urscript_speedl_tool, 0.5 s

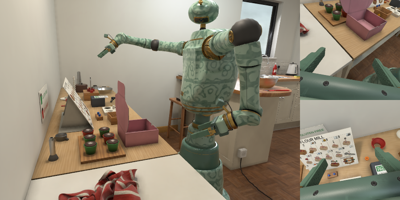R -373 24 1491, -72 64 -26, -35 -1 94, 110. L 210 310 762, -79 49 37, 44 4 90, 110. Base. Camera 448, 1 23 97, 100 -3 0

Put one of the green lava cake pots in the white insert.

speedl(in_tool([0.000, 0.000, 0.000, 0.00, 0.00, 0.00]), a=5) # right
rq_move(0) # right
speedl(in_tool([0.000, 0.000, 0.000, 0.00, 0.00, 0.00]), a=5) # left
rq_move(0) # left
set_base([-0.110, 0.181, 0.093])
